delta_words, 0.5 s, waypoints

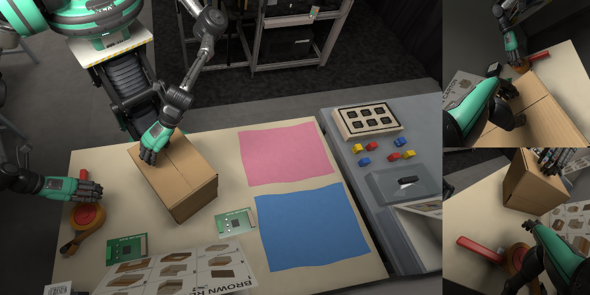R -492 803 294, -11 99 0, 98 11 14, 96, tips 15 -35 107, 21 129 108, 4 129 109, -12 129 106, -30 124 85. L -206 704 407, -1 100 0, 79 1 62, 45, tips 16 -18 124, 21 -77 125, 4 -80 125, -12 -83 121, -27 -85 110. Base. Camera 1711, 0 86 51, 100 0 0

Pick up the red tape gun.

R right 15 down 5 near 35 tipnear 1 cw 15 tipleft 7t500509506i500494503m500497502r500498502l501498502 L right 3 down 10 away 1 tipright 1 open 9t500506501i500496500m500498501r500500500l500500500 B500500500
